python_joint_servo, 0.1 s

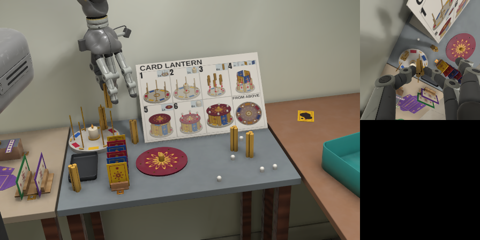R joints -1 63 -8 82 2 42 113, 680 -56 186, 0 0 -100, -74 -68 0, 14, tips 0 -20 175, 30 95 176, 0 17 178, -30 94 176. Torso joints 908. Camera -506 -407 688, 88 11 -46, 9 -99 -6
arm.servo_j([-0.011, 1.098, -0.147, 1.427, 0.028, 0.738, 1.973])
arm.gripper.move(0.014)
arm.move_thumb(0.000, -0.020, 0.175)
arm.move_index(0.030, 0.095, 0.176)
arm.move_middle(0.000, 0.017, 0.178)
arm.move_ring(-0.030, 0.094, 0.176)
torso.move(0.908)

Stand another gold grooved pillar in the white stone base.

arm.servo_j([-0.013, 1.103, -0.149, 1.422, 0.027, 0.741, 1.975])
arm.gripper.move(0.000)
arm.move_thumb(0.000, -0.008, 0.171)
arm.move_index(0.030, 0.094, 0.176)
arm.move_middle(0.000, -0.001, 0.170)
